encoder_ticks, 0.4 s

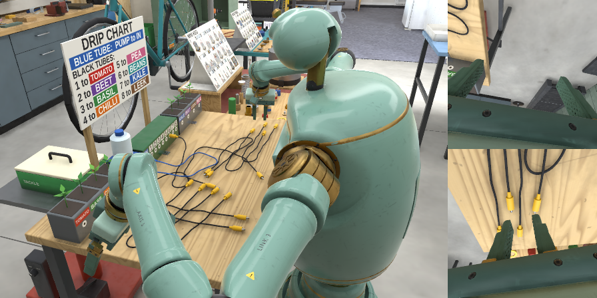R joints 91 102 -85 124 108 -103 135, 349 -521 82, 5 -22 -97, 99 17 1, 30. L joints 58 82 -32 132 109 -104 78, 458 360 166, 43 -1 -90, 1 100 -1, 110. Torso joints 231. Base. Camera 63 799 692, 28 -83 -49, -95 -31 -2
3085,3213,1081,3453,3279,871,3587,30,2704,2977,1686,3548,3288,867,2940,110,231,0,0,2048

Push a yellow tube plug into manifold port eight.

3078,3312,1057,3354,3280,928,3524,30,2703,2976,1685,3547,3287,866,2940,110,232,0,0,2048
